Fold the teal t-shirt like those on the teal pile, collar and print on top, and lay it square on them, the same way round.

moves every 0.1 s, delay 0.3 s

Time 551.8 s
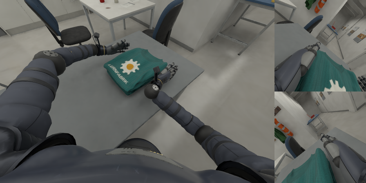C557 R533611367484527595599505515030t555604574i527644597m505653602r483644598l460623585e575620270 L478610403591527469470492405030t555396575i526359601m504344600r483355597l461377585e416565323 E508557

R500479500e500478499 L500478500e501479500
R500478499e501478500 L500477500e500477500
R500478499e501479500 L500478500e500478500
R500478500e500480500 L500479500e500479500
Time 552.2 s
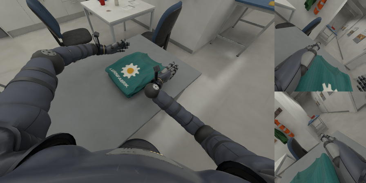C557 R533610367484527595599505515030t555604574i527644597m505653602r483644598l460623585e575620270 L478609403591528469470492405030t555396575i526359601m504344600r483355597l461377585e416564323 E508557

R500480500e500480499 L500480500e500480500
R500480500e500479499 L500479500e500480500
R500479500e501478500 L500479499e501479500
R500478500e501478500 L500478499e500478500
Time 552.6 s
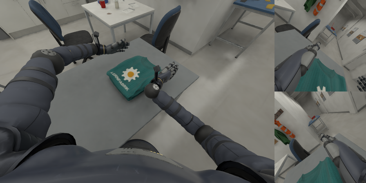C557 R533609367484527595599505515030t555604574i527644597m505653602r483644598l460623585e575620270 L478609403591528469470492405030t555396575i526359601m504344600r483355597l461377585e416564323 E508557

R500480500e501479499 L501480500e502480500
R500486500e501480498 L500485500e504484500
R500492500e501488498 L500493500
hold
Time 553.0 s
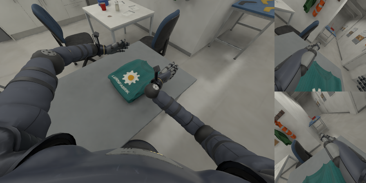C557 R533610367484527595599505515030t555604574i527644597m505653602r483644598l460623585e575619270 L478609403591527469470492405030t555396575i526359601m504344600r483355597l461377585e416563323 E508557

L500500500
hold
R500499500
hold
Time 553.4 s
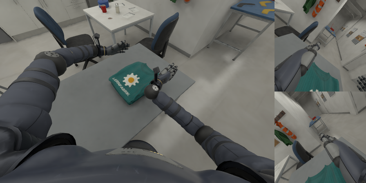C557 R533611367484527595599505515030t555604574i527644597m505653602r483644598l460623585e575620269 L478611403591528469470492405030t555396575i526359601m504344600r483355597l461377585e417566324 E508557

R501499499500500499500 L500499499501500500500
R503499498499499498500 L498499498503500501500
R505498496498498495500 L496498495505500502500
R508497495498498493500 L494497493507499503500
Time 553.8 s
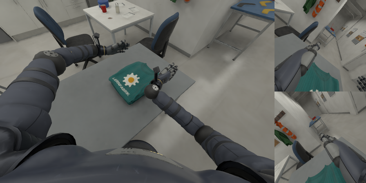C557 R533611367484527595599504515030t555604574i527644597m505653602r483644598l460623585e575620269 L478611403591528469470492405030t555396575i526359601m504344600r483355597l461377585e416565323 E508557

R509497494497497491500 L493496492509499504500
R510496493496497490500 L492495491511499504500
R511496493496497489500 L492496490511499504500
R511496493496496489500e519492498 L491496490511498505500
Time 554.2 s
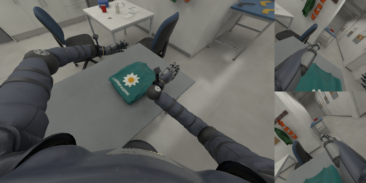C557 R536611365484532593598496519030t555604574i527644597m505653602r483644598l460623585e579619268 L476610400590534473471501404030t555396575i526359600m504344600r483355597l461377585e409562321 E508557

R510497493496496489500e520492499 L491496490512498505500
R511496492496496489500e518492498 L491496490512499504500
R511496492496497489500e517493497 L492497490511499504500
R511496493496497489500 L492496490511499505500
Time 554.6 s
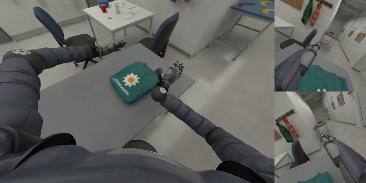C557 R541609362485540590595481524030t555604574i527644597m505653602r483644598l460623585e587616267 L472609396588545482473515405030t555396575i526359600m504344600r483355597l461377585e399559316 E508557

R510497493496497489500 L492497490511499505500
R510496493496496489500 L491497490511499504500
R511497493496496489500 L491497489511499504500
R511497493496497489500 L492497489511499504500
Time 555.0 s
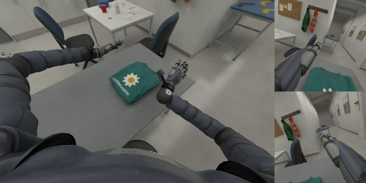C557 R546608358488547587589467530030t555604574i527644597m505653602r483644598l460623585e594613266 L469608393584553491473529408030t555396575i526359600m504344600r483355597l461377585e391559310 E508557

R511497493496497489500 L492496490511499504500
R510496493496496489500e517488498 L492497490511499505500
R510496493496496489500e517487498 L492497490512498505500
R511496493496497489500 L492497490512498504500
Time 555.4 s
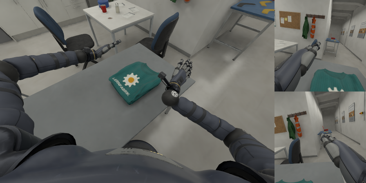C557 R550607356491553584582457536030t555604574i527644597m505653602r483644598l460623585e599611265 L465607389582558501472540413030t555396575i526359600m504344600r483355597l461377585e386560305 E508557

R510497493496497489500 L491497490511499504500
R510497493496497489500 L491497489511499504500
R510497493496496489500 L492497490511499504500
R511497493496496489500 L492498490511499504500
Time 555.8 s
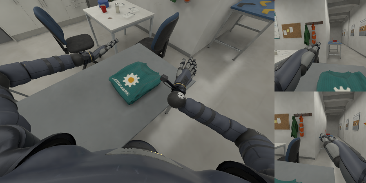C557 R555606352497560580571445544030t555604574i527644597m505653602r483644598l460623585e607605263 L461606385577563515471554421030t555396575i526359600m504344600r483355597l461377585e379563297 E508557

R511497493496497489500 L492498490511499504500
R510497493496497489500 L492498489511499505500
R509497493496496489500e514485496 L492497490511499505500
R510497493496496489500 L492497490512499504500
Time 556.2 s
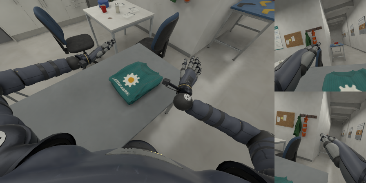C557 R559605349502564577560438550030t555604574i527644597m505653602r483644598l460623585e612601261 L458605381573564525469563429030t555396575i526359600m504344600r483355597l461377585e375565291 E508557

R511497493496497489500 L492498490512499504500
R510497492496497489500 L492498489511499504500
R510497492496497489500 L492498490511498504500
R510497493495497489500 L492498490511498504500
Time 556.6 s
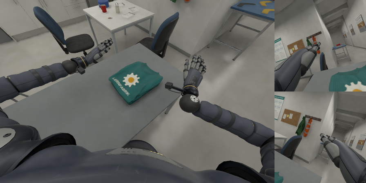C557 R564604346510568572545432558030t555604574i527644597m505653602r483644598l460623585e619594258 L454604377567563539464573442030t555396575i526359600m504344600r483355597l461377585e371568283 E508557

R510497494496497490500 L493498490511499504500
R509497494497497491500 L493498492510499504500
R507498495497497493500 L495499493508499503500
R505499496498498495500 L496499495505500503500
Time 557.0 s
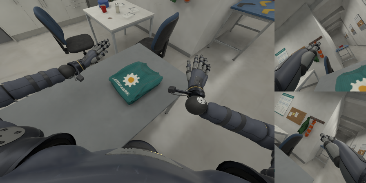C557 R568602343517570569532430563030t555604574i527644597m505653602r483644598l460623585e623590255 L450603374563561549462579452030t555396575i526359600m504344600r483355597l461377585e369569278 E508557

R503499498499499497500 L497500497503500502500
hold
hold
hold
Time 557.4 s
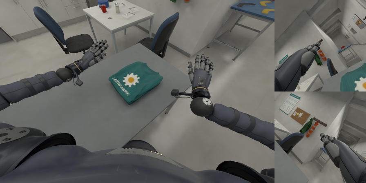C557 R571602341522571567523429567030t555604574i527644597m505653602r483644598l460623585e626586252 L448602371559558556458582460030t555396575i526359600m504344600r483355597l461377585e368569274 E508557

Lt503501500i500499498m500501500
Lt519519511i498507507m500504504r500502503l500500501
Lt521547530i496520517m500517515r502510510l501503504
Lt499575543i496529519m500536520r503519516l505507509
Lt456589539i497520512m500540517r504524517l509513513
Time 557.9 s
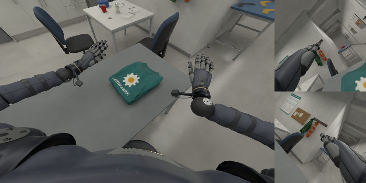C557 R571602341522571567523429567030t555604574i527644597m505653602r483644598l460623585e626586252 L448602371559558556458582460030t558398575i526360601m504346602r483355597l460377585e368569274 E508557

Lt446569520i498514507m500525508r503526514l509514512
Lt460538504m500512502r502519508
Lt483518497l503506504
Lt489507498
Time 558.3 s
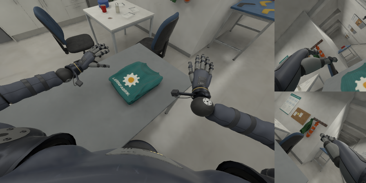C557 R571602341522571567523429567030t555604574i527644597m505653602r483644598l460623585e626586252 L448602371559558556458582460071t561471620i522390622m504382624r486374613l466384593e368569274 E508557

Ll501501501
Rt503498501i499498502m500500501
Rt519481512i498490510m500494507r500498502
Rt522453530i496478519m499481516r501490510l502497504
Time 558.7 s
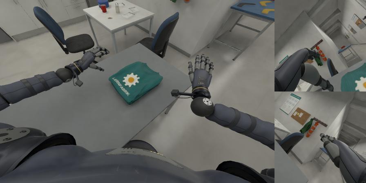C557 R571602341522571567523429567030t555604574i527644597m505653602r483644598l460623585e626586252 L448602371559558556458582460096t517512623i521394624m504393626r488393621l472395602e368569274 E508557

Rt499425544i496470522m499466520r503479517l505492509
Rt456412539i497478514m500465515r504475517l509486514
Rt446431520i498483508r503475513l509486512
Rt457464504i499493503m500487502
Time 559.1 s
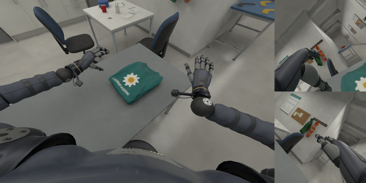C557 R571602341522571567523429567046t577573595i524628612m504640614r483638604l461621588e626586252 L448602371559558556458582460096t515512623i521394624m504393626r488393621l472396602e368569274 E508557

Rt480482497r501491504l503495504
Rt490492497
hold
Rr500499500
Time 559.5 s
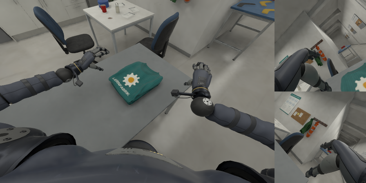C557 R571602341522571567523429567096t525496625i521604625m504610625r487611620l471606601e626586252 L448602371559558556458582460096t515512623i521394624m504393626r488393621l472396602e368569274 E508557

Rt499499500
hold
hold
hold
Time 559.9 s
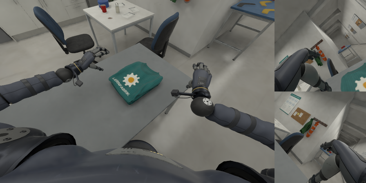C557 R571602341522571567523429567096t515488623i521606624m504607625r487607622l472603603e626586252 L448602371559558556458582460096t515512623i521394624m504393626r488393621l472396602e368569274 E508557

hold
hold
hold
hold
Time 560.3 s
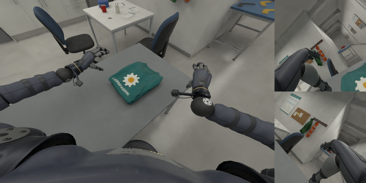C557 R571602341522571567523429567096t515487623i521606624m504607625r487607622l472603603e626586252 L448602371559558556458582460096t515512623i521394624m504393626r488393621l472396602e368569274 E508557

hold
hold
hold
hold
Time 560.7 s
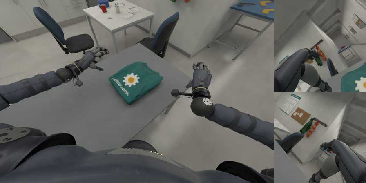C557 R571602341522571567523429567096t515487623i521606624m504607625r487607622l472603603e626586252 L448602371559558556458582460096t515512623i521394624m504393626r488393621l472396602e368569274 E508557

hold
hold
hold
hold
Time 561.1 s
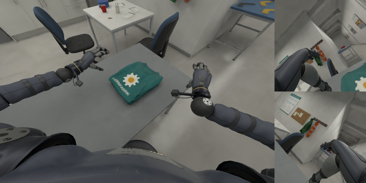C557 R571602341522571567523429567096t515487623i521606624m504607625r487607622l472603603e626586252 L448602371559558556458582460096t515512623i521394624m504393626r488393621l472396602e368569274 E508557

done
